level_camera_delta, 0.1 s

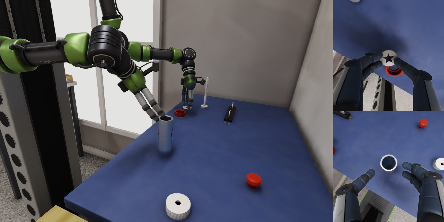R -23 213 550, 57 82 8, 14 0 -99, 60, tips 0 -39 145, 12 38 147, -12 38 147. L 119 317 912, 0 100 0, 18 0 -98, 25, tips 0 21 145, 12 -21 146, -12 -21 147. Base. Camera 366, 1 37 93, 100 -4 0

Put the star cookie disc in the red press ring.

R499500500500500500501t500499500i500500500m500500500 L469497477500500500485t500491498i500507498m500507498 B500500500
